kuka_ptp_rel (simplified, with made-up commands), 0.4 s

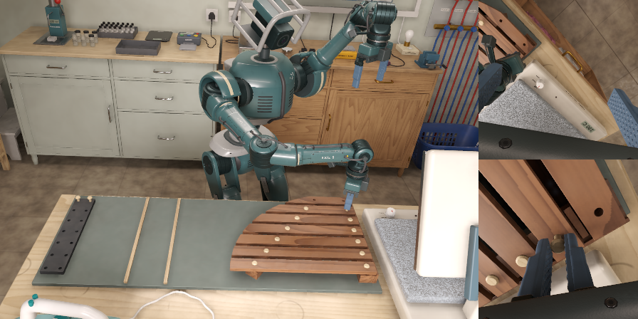R joints 79 7 -77 65 75 -95 23, 539 -12 81, 0 0 -100, -54 84 0, 15. L joints 152 19 -122 75 -35 102 -135, 414 117 451, 1 0 -100, 0 100 0, 110. Torso joints 407. Base. Camera 1175 -984 952, -66 52 -55, 59 81 5

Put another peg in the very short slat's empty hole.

R: PTP_REL {A1 -0.60, A2 -0.03, A3 -0.22, A4 -0.21, A5 -0.41, A6 0.63, A7 -0.15}
R: GRIP(29.6)
